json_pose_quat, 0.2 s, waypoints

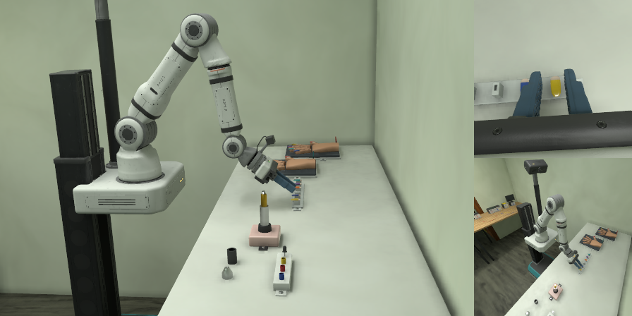R 574 -53 65, 79 0 -61, 0 -100 1, 25. Base. Camera 661 -1678 581, -15 96 -25, 99 14 -4
{"arm": {"position": [0.574, -0.053, 0.065], "rotation": [0.003, 0.897, 0.001, 0.442], "gripper": 0.025}, "base": [0.000, 0.000, 0.000]}

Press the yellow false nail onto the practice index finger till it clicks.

{"arm": {"position": [0.575, -0.054, 0.064], "rotation": [0.004, 0.897, 0.001, 0.442]}}
